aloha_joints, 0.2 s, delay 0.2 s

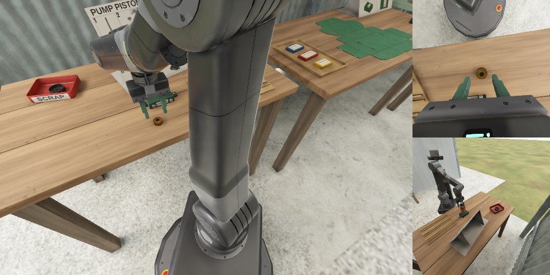R joints -56 13 98 0 68 19, 319 270 873, 0 0 -100, -61 79 0, 50. Torso joints 267. Base. Head 11 51. Camera -95 16 1303, 62 12 -78, 20 -98 0
[-0.982, 0.236, 1.717, 0.000, 1.186, 0.327, 0.45, 0.267, 0.000, 0.000, 0.000, 0.200, 0.891]

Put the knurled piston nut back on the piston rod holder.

[-0.985, 0.279, 1.767, -0.001, 1.093, 0.330, 0.45, 0.267, 0.000, 0.000, 0.000, 0.201, 0.891]
